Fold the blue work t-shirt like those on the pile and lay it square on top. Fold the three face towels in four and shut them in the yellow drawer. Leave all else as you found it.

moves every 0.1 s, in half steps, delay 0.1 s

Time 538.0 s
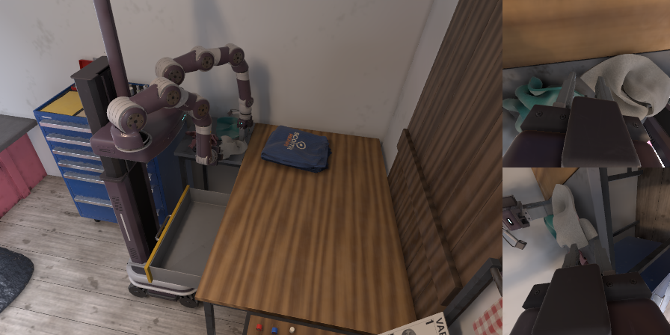C540 R468759589524553581484585449030e449660538 L498763634496600494455493411039e482639625

hold
R498496501
R497494502
R495492506502502499500
R497490512
R500490517
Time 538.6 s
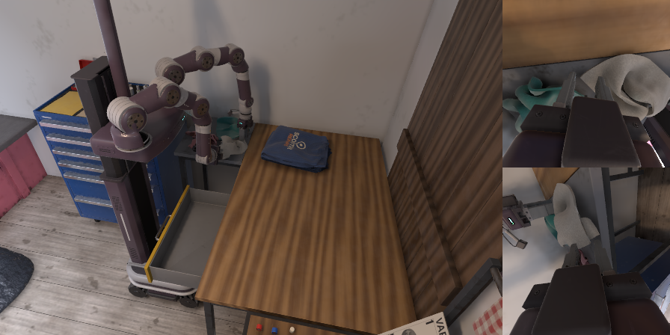C540 R467759590525553581484585450030e448660539 L498763634496600494455493411039e482639625

R503490520
R503492518
R503496515
R503498510
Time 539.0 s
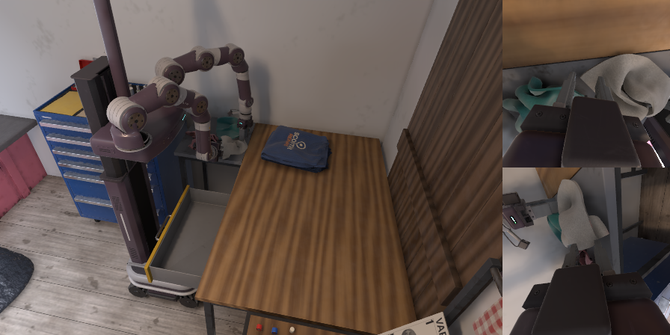C540 R468757595525553581484585450030e447658541 L498763634496600494455493411039e482639625

R501496504
R498496501
hold
hold
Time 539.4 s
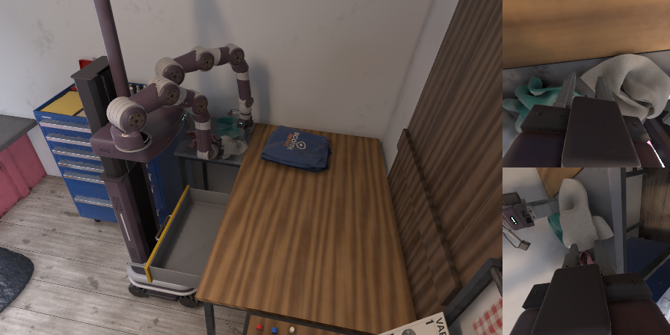C540 R469757597525553581484585450030e447658542 L498763634496600494455493411039e483639625

R499496498502498499500
R499492498506496498500
R499486498512494496500
R498480501516492495500
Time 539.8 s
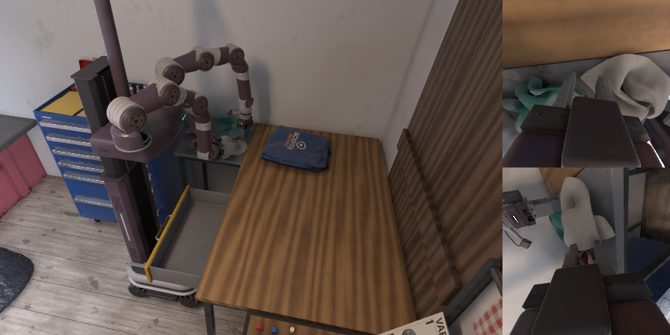C540 R469756597524550583486587452030e447659541 L498763634496600494455493411039e482639625

R498472504524490495500
R499468506527488493500
R500472510524490495500
R501478514519494496500
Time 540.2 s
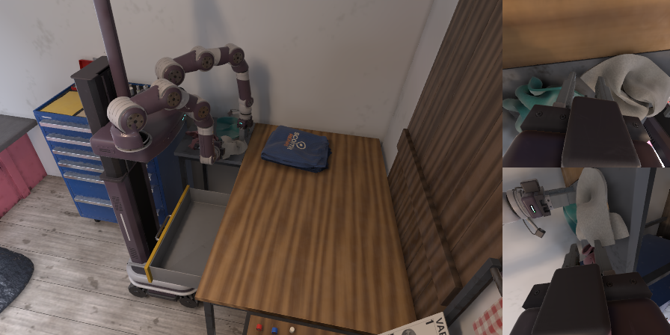C540 R469750598519534592493594467030e450662537 L498763634496600494455493411039e482639625

R501486514
R499494513504500499500
R500498510
R499498506
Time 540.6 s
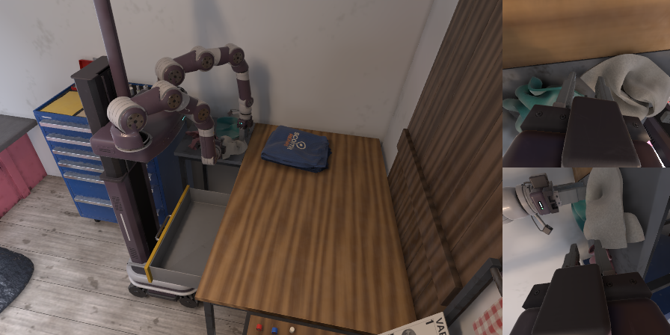C540 R469748601518527594495596473030e449665537 L498763634496600494455493411039e482639625

hold
hold
hold
R496494491
R495490479
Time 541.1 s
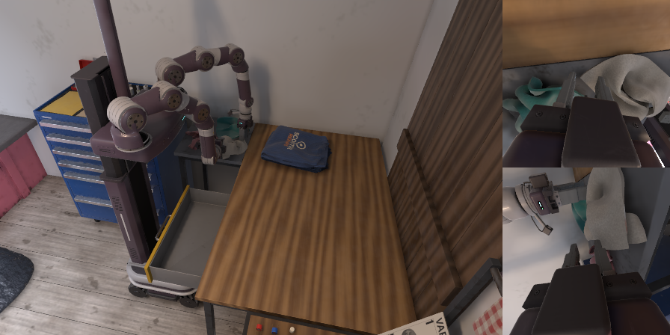C540 R470748602518527594495596473030e449665538 L498763634496600494455493411039e482639625

R493484460497500500500 L496500498
R490476443496500501505 L496502498
R488474429496500498500 L494502499500498497500
R489474424496498495503 L494502499
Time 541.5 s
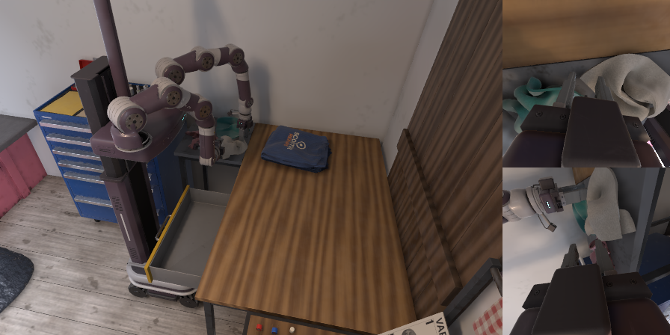C540 R468744592518530594495595471036e452660534 L498764634496600494455493411039e482640625

R490480428495494484500
R493486436493490470500 L499500498
R495490442492488466500
R496492446494486465504 L499500498
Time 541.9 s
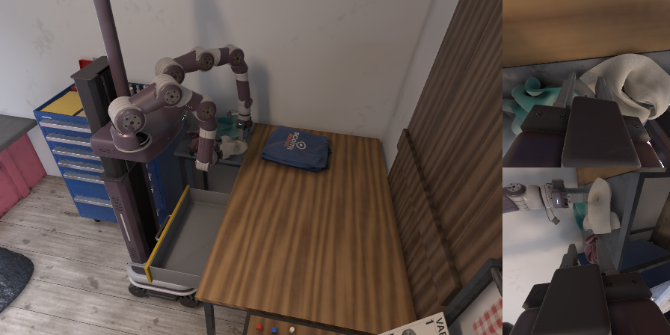C540 R467740576519531593511593466037e458654525 L497764634497600494455493411039e482640626

R498492450494488465500 L499500498500500500500
R497494452492488466500
R499494454492488466500 L497498500
R498494457494488465503 L497500500
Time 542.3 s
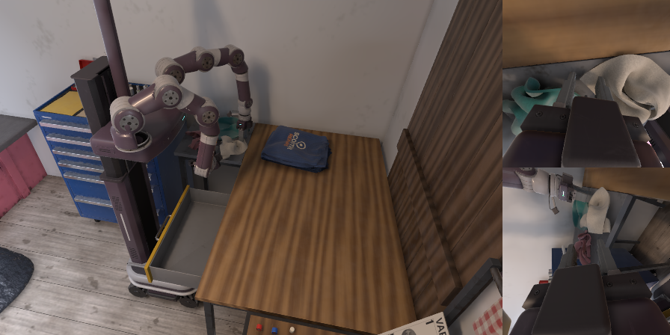C540 R467739566518531593538585464041e461653514 L497765634497600494455493411039e482641626

R497494455494488465500
R499494454494488465503
R496494451492488466500 L499500498
R494494450492488466503
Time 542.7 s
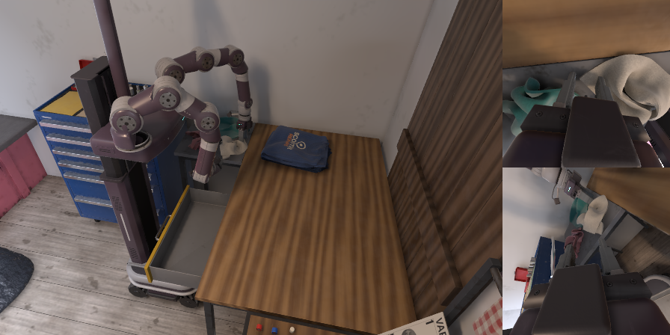C540 R466738555518531593563569465047e463652504 L497765634497600494455493411039e482641626

R494494450492488466500
R495494452492488466500 L496500498
R495494452495488466500
R494494450494488465505
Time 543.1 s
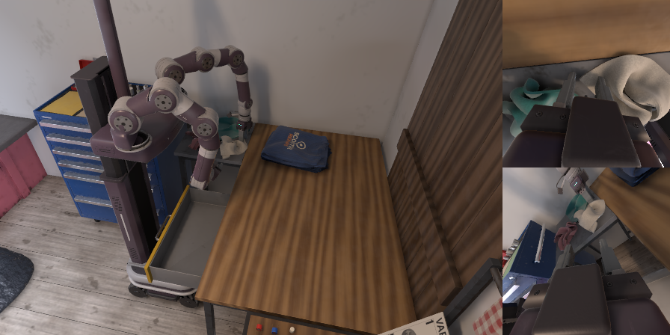C540 R466737545518531593582548468050e464651492 L497766634497600494455493411039e482641626

R494494450492488466500 L499498498
R492496451492488466503 L499500498
R492496451492488466500
R492494451494490468500
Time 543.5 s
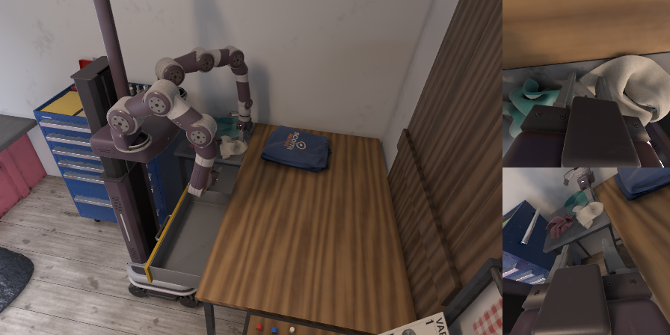C540 R464736534518531593594523474058e462650479 L497766634497600494455493411039e482642626

R492496459494492472500 L497498500
R494498468496492478500
R496498478497494485500
R498498487499496491503
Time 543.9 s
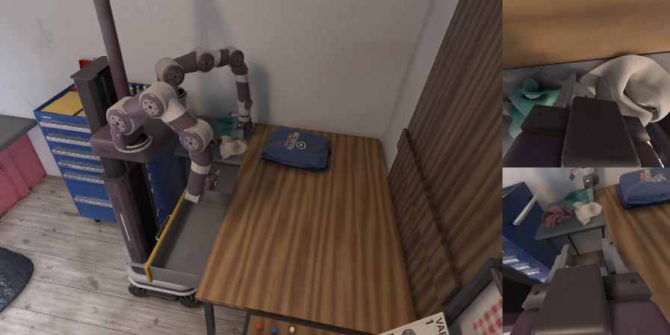C540 R463735525518531593598503480058e459650469 L497766634497600494455493411039e482642626

hold
hold
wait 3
L499500498
L499502498
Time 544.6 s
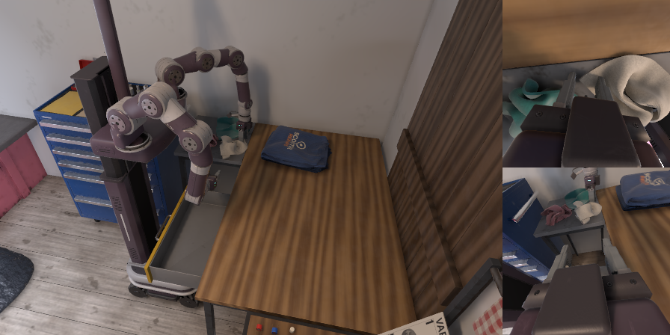C540 R463735524518531594598500481061e459650467 L497766634497600494455493411039e482642626

L497502500
L497502500
L499502498
L499502498
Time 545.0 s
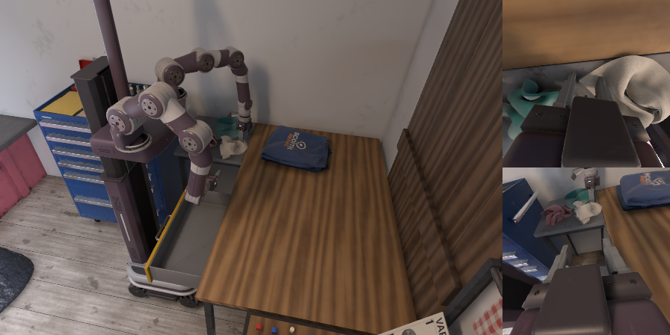C540 R463735524518531594598500481061e459650467 L497767634497600494455493411039e482643626

hold
L499502498
L498502497500500500495
L496502495
L495502494500500500489
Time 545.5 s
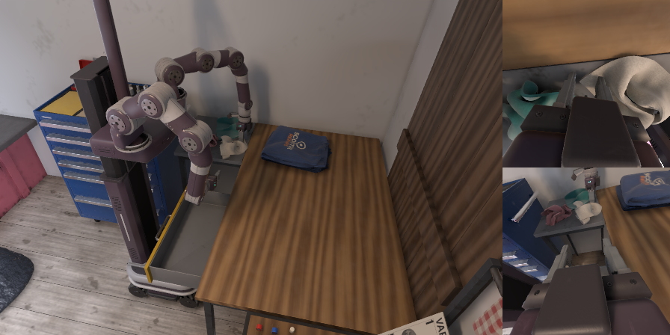C540 R463735524518531594598500481061e459650467 L497767634497600494455493411039e482643626

L495502494
L495504494500500500494
L495502494
L495502494502500499494
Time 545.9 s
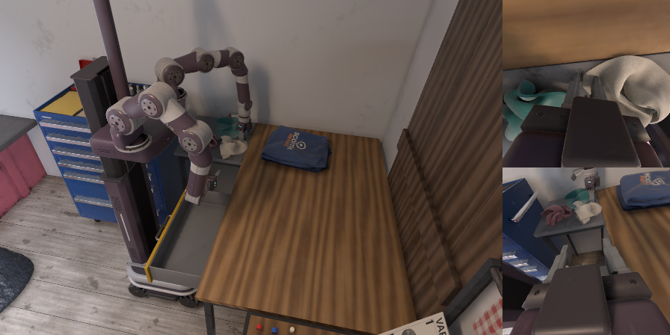C540 R463735524518531594598500481061e459650467 L497767633497600493455493411022e482643626

L494504492
L494504495500500500495
L492502493
L492504493500500500496
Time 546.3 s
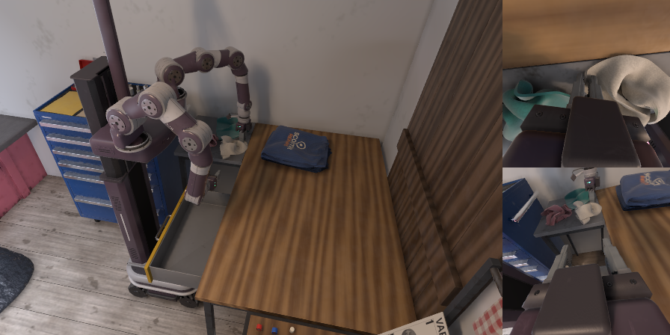C540 R463735524518531594598500481061e459650467 L496767632497600494455493411012e483643625

L492504493
L494504492
L494502492500500500495
L492502493
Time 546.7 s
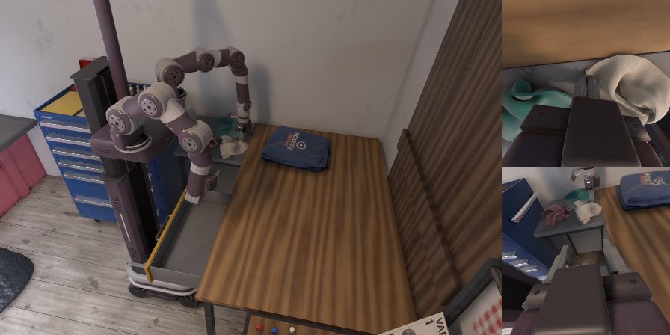C540 R463735524518531594598500481061e459650467 L496767631497600494455493411006e483642625

L495504496
hold
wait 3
L495494496
L494482495
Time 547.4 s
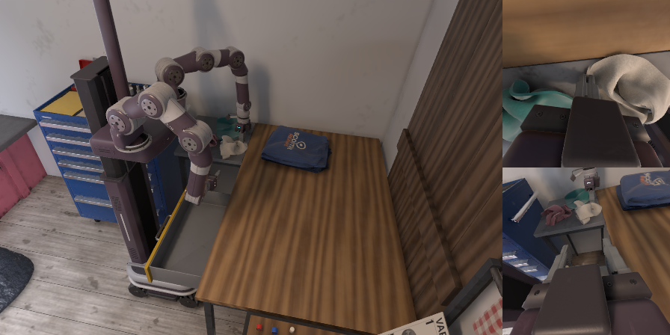C540 R463735524518531594598500481061e459650467 L496767631497600494455493411003e483642624

L492462493
L491442491500502500500
L488424487497510500500
L486412481495518496500
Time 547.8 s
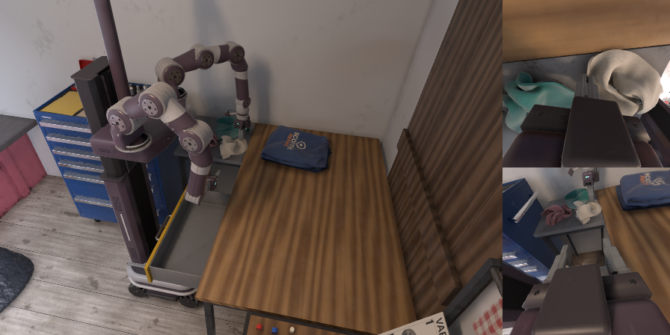C540 R463735524518531594598500481061e459650467 L495759629498600494455494411003e482634624

L485408479494524495500
L482412476492528496500
L481414474491530494500
L480414473492530493500
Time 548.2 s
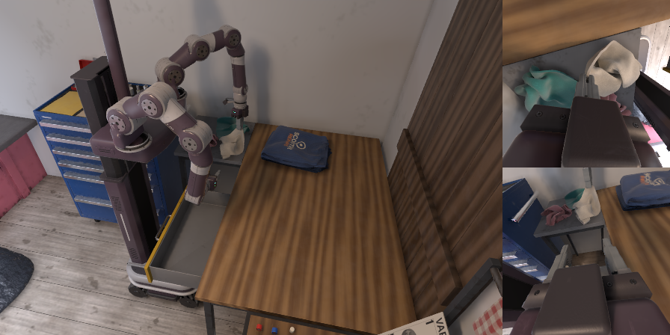C540 R463735524518531594598500481061e459650467 L492740625500600491440493420003e478615621

L482416471494530495500
L482418471494530495500
L483422470492530493500
L483424470491530494500
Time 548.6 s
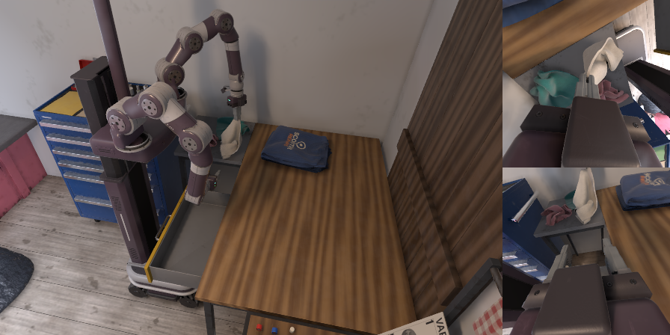C540 R463735524518531594598500481061e459650467 L489722619503599486423494436003e469598616

L484422472491530494500
L484422472492530493500
L486420471494530495500
L486420471492530496500
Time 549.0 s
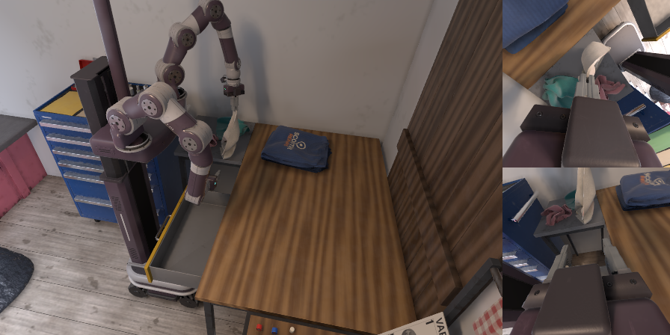C540 R463735524518531594598500481061e459650467 L486705613505598481411496455003e459585609

L486424471491530494500
L485430469492530493500
L482440466492530493500
L482450461492530493500
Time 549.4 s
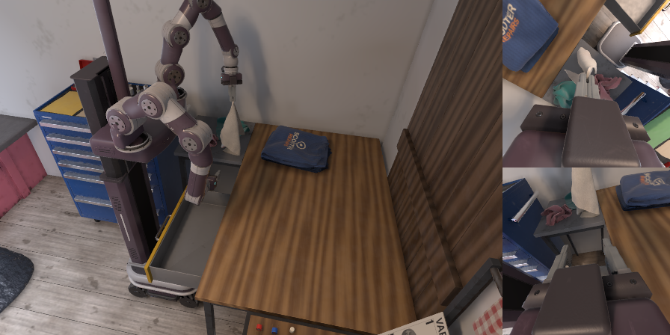C540 R463735524518531594598500481061e459650467 L483688607505597475403499476003e448575601

L479466451492530496500
L478476439492530496500
L480482421492530493500
L478486405492528493500
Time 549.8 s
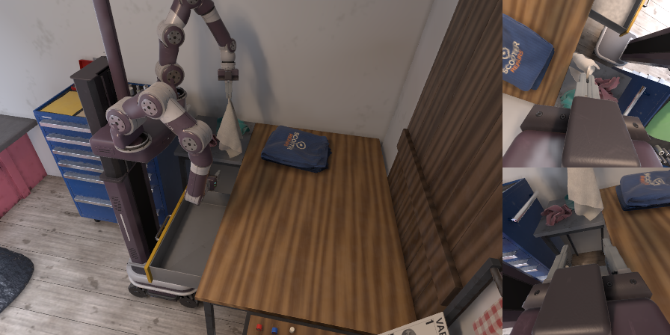C540 R463735524518531594598500481061e459650467 L479680596503595470400503498003e441570594

L478490409494524495500
L482494424494518495500
L487496448495512496500
L491496467496508498500
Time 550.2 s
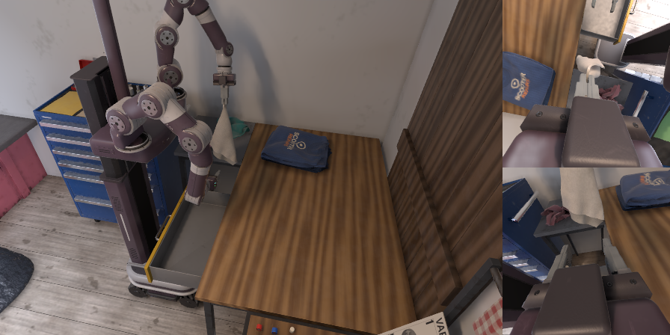C540 R463735524518531594598500481061e459650467 L476679577502594467401507515003e436568586

hold
L498498497497502500500
hold
hold
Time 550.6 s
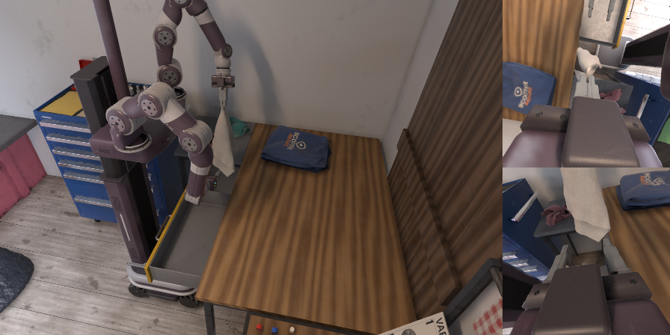C540 R463735524518531594598500481061e459650467 L475678573501594465402508519003e435568585

hold
hold
hold
hold
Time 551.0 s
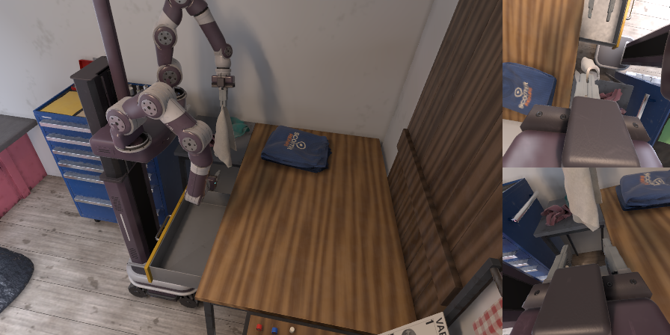C540 R463735524518531594598500481061e459650467 L475678573501594465402509519003e435568585

hold
hold
hold
hold
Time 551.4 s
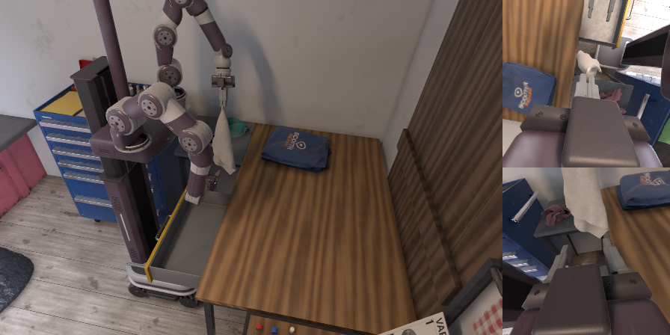C540 R463735524518531594598500481061e459650467 L475678573501594465402509519003e435568585

hold
hold
hold
hold
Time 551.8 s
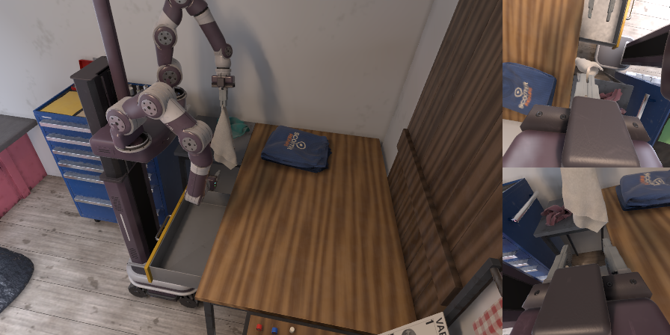C540 R463735524518531594598500481061e459650467 L475678573501594465402509519003e435568585

hold
hold
hold
hold
